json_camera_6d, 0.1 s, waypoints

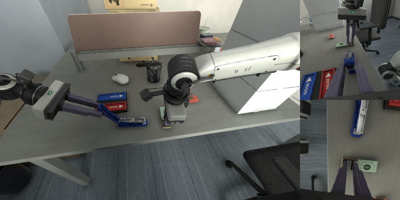R 69 81 481, -1 55 83, -5 -83 55, 15. L -185 38 435, 89 29 36, 4 72 -70, 26. Base. Head -3 46. Camera 434, 0 -70 -72
{"right": {"position": [0.069, 0.081, 0.481], "rotation": [-0.999, 0.037, -0.035, -0.050, -0.833, 0.550], "gripper": 0.015}, "left": {"position": [-0.185, 0.038, 0.435], "rotation": [0.458, -0.634, -0.624, 0.045, 0.717, -0.696], "gripper": 0.026}, "base": [0.000, 0.000, 0.000], "head": [-0.050, 0.798]}

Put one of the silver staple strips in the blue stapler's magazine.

{"right": {"position": [0.069, 0.088, 0.486], "rotation": [-0.999, 0.038, -0.034, -0.051, -0.837, 0.545], "gripper": 0.015}, "left": {"position": [-0.182, 0.040, 0.438], "rotation": [0.468, -0.632, -0.618, 0.046, 0.715, -0.697], "gripper": 0.024}, "base": [0.000, 0.000, 0.001], "head": [-0.059, 0.796]}
